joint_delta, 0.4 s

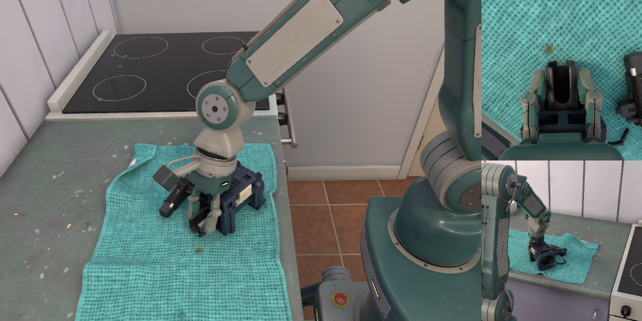R joints -1 10 124 30 35 107, 454 69 46, 23 29 -93, 79 -62 0, 29. Camera 358 453 507, 5 -76 -65, -100 -5 -3

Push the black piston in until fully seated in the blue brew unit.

R509500514566482432515
